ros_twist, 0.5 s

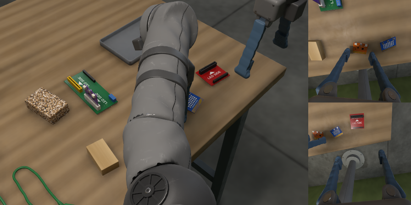R 541 -247 148, 0 0 -100, 0 -100 0, 124. L 620 -37 34, 0 0 -100, -31 -95 0, 65. Camera 279 327 651, 48 -46 -75, -69 -72 1

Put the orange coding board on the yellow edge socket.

right_twist: {linear: {x: 0.000, y: 0.000, z: 0.000}, angular: {x: 0.00, y: 0.00, z: 0.00}}
right_gripper: {position: 0.124}
left_twist: {linear: {x: 0.000, y: 0.001, z: -0.036}, angular: {x: 0.00, y: 0.00, z: 0.00}}
left_gripper: {position: 0.065}
